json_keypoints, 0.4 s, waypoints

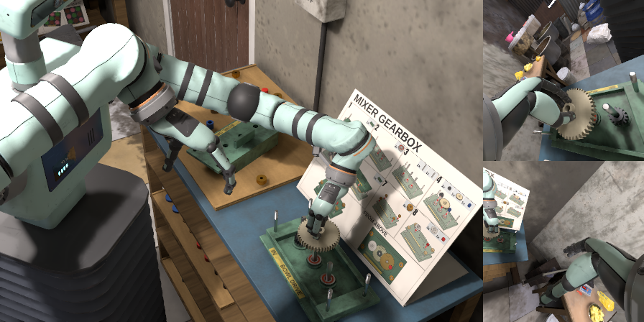R 432 -136 1312, 0 0 -100, 100 0 0, 81, tips 13 -10 103, 18 89 104, 3 90 105. L 563 144 965, 0 1 -100, 17 98 0, 15, tips 12 -25 104, 20 -52 105, 5 -53 105. Base. Camera 712 -659 1848, -28 70 -65, 93 37 0
{"right": {"points": [431.9, -135.9, 1432.3, 381.4, -136.1, 1312.4, 482.0, -136.0, 1312.2], "thumb": [12.6, -10.3, 103.3], "index": [17.8, 89.0, 104.3], "middle": [3.4, 89.6, 105.3]}, "left": {"points": [563.6, 143.3, 1085.0, 566.4, 161.2, 965.1, 560.3, 126.6, 964.9], "thumb": [12.5, -24.7, 103.8], "index": [20.4, -51.6, 105.3], "middle": [5.1, -53.4, 105.0]}, "base": [0.0, 0.0, 0.000]}

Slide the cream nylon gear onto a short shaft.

{"right": {"points": [432.7, -136.4, 1431.8, 382.0, -136.7, 1312.0, 482.6, -136.6, 1311.7]}, "left": {"points": [563.0, 142.7, 1069.6, 564.6, 153.6, 949.6, 561.1, 133.4, 949.5], "thumb": [13.9, -39.0, 98.9], "index": [18.9, -43.5, 102.6], "middle": [4.6, -46.2, 101.8]}}
